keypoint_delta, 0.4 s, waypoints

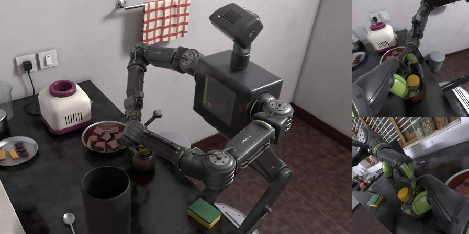R -70 937 1106, 64 40 -66, -72 0 -69, 31, tips 17 15 125, 18 79 125, 6 44 64, -10 43 56, -22 41 51. L -69 910 1099, 36 89 29, 62 0 -78, 30, tips 17 -16 125, 14 -78 125, 7 -45 64, -10 -43 56, -22 -42 51. Camera 1870, 3 58 82, 100 -6 0

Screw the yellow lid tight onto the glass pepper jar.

R487490526499500494474500483t498491500i497508500m500499509r500497509l501496507 L493449494509501490489501512t498510500i501491500m500501509r500503509l501502504
